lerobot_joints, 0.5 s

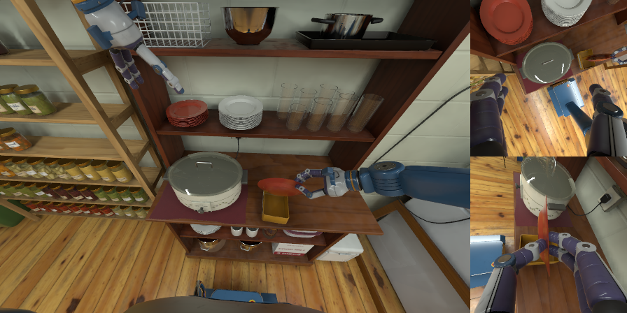R joints 158 50 120 15 -27 -39, 515 -206 239, 33 71 -62, 93 -16 32, 0, tips 0 -11 144, 12 6 146, -12 4 145. L joints 172 6 72 6 -82 64, 550 225 566, 28 -19 -94, -41 -91 6, 126, tips 0 75 145, 12 -74 147, -12 -74 147. Torso joints 789. Camera 163 5 705, 72 4 -70, 6 -100 0
{"right_j1.pos": 157.6, "right_j2.pos": 50.4, "right_j3.pos": 119.6, "right_j4.pos": 15.5, "right_j5.pos": -27.5, "right_j6.pos": -38.6, "right_grip.pos": 0, "right_thumb_x.pos": 0.0, "right_thumb_y.pos": -10.6, "right_thumb_z.pos": 143.5, "right_index_x.pos": 11.5, "right_index_y.pos": 5.6, "right_index_z.pos": 146.4, "right_middle_x.pos": -11.5, "right_middle_y.pos": 3.9, "right_middle_z.pos": 144.9, "left_j1.pos": 171.8, "left_j2.pos": 5.6, "left_j3.pos": 72.3, "left_j4.pos": 5.8, "left_j5.pos": -82.4, "left_j6.pos": 64.4, "left_grip.pos": 100, "left_thumb_x.pos": 0.0, "left_thumb_y.pos": 75.1, "left_thumb_z.pos": 145.4, "left_index_x.pos": 11.5, "left_index_y.pos": -74.1, "left_index_z.pos": 146.5, "left_middle_x.pos": -11.5, "left_middle_y.pos": -74.1, "left_middle_z.pos": 146.5, "t1.pos": 789.4}

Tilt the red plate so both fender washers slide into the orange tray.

{"right_j1.pos": 159.4, "right_j2.pos": 50.2, "right_j3.pos": 121.8, "right_j4.pos": 7.8, "right_j5.pos": -26.7, "right_j6.pos": -25.9, "right_grip.pos": 0, "right_thumb_x.pos": 0.0, "right_thumb_y.pos": 4.0, "right_thumb_z.pos": 137.2, "right_index_x.pos": 11.5, "right_index_y.pos": -14.5, "right_index_z.pos": 134.1, "right_middle_x.pos": -11.5, "right_middle_y.pos": -11.6, "right_middle_z.pos": 136.7, "left_j1.pos": 171.9, "left_j2.pos": 5.6, "left_j3.pos": 72.4, "left_j4.pos": 5.8, "left_j5.pos": -82.3, "left_j6.pos": 64.4, "left_grip.pos": 100, "left_thumb_x.pos": 0.0, "left_thumb_y.pos": 75.1, "left_thumb_z.pos": 145.4, "left_index_x.pos": 11.5, "left_index_y.pos": -74.1, "left_index_z.pos": 146.5, "left_middle_x.pos": -11.5, "left_middle_y.pos": -74.1, "left_middle_z.pos": 146.5, "t1.pos": 789.5}
